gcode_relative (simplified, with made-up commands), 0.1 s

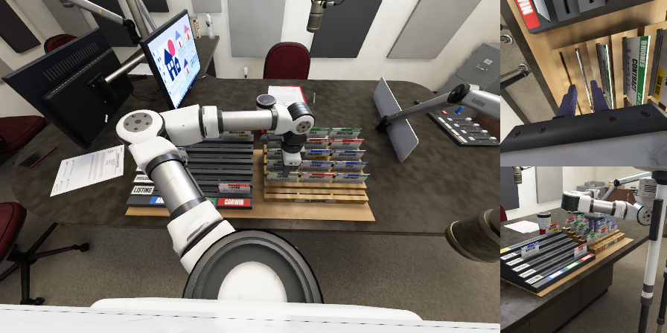R 613 -115 144, 0 0 -100, 100 0 0, 26. Base. Head 2 52. Camera 245 2 634, 61 2 -79, 3 -100 0

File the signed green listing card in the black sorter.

G91 G1 X0.0 Y0.4 Z-4.5
